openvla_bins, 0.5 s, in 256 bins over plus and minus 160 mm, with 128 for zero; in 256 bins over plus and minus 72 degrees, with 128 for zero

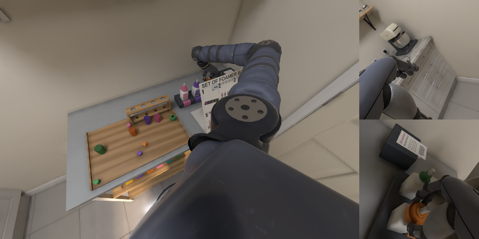R 195 -264 803, 1 57 82, 96 -23 15, 34, tips 15 22 124, 24 70 126, 6 72 125, -10 43 56, -22 42 51. L -553 336 152, -33 46 83, 90 41 13, 96, tips 15 12 123, 21 -106 124, 4 -106 125, -13 -107 122, -28 -104 102. Base. Head -54 55. Camera 633, 0 -57 -82

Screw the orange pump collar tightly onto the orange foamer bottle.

127 128 128 129 178 201 51 128 127 128 128 128 128 127 129 128 128 128 128 128 128 128 128 128 128 128 128 128 255 128 128 128 128 128 128 128 128 128 128 128 128 128 128 128 128 128 128 128 128
